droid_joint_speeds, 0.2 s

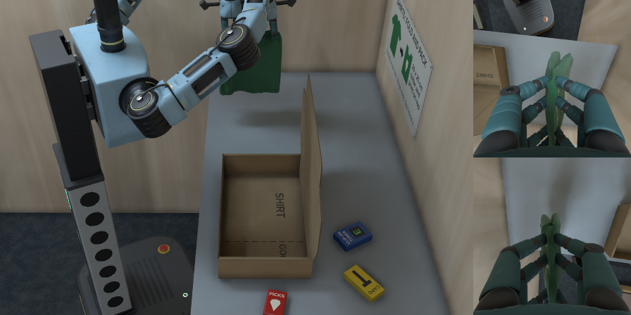R joints 114 0 -91 55 -74 93 -13, 544 51 338, 14 9 -99, -34 -93 -13, 3, tips 18 -11 128, 19 8 128, -19 9 129, -19 -10 129. L joints 124 29 -98 95 -60 97 135, 436 91 339, 0 -1 -100, 35 94 -1, 3, tips 18 10 128, 19 -8 128, -19 -10 128, -19 10 128. Torso joints 685. Base. Camera -197 -1357 1222, 31 69 -66, 91 -42 -1

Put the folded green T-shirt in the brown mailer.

[-0.01, -0.11, -0.01, -0.15, -0.01, 0.01, -0.05, 1.00, 0.000, 0.000, 0.000, 0.000, 0.000, 0.000, 0.000, 0.000, 0.000, 0.000, 0.000, 0.000, -0.02, 0.05, -0.01, 0.00, -0.01, 0.00, -0.05, 1.00, 0.000, 0.000, 0.000, 0.000, 0.000, 0.000, 0.000, 0.000, 0.000, 0.000, 0.000, 0.000, 0.000, -0.091, -0.217, -0.07]
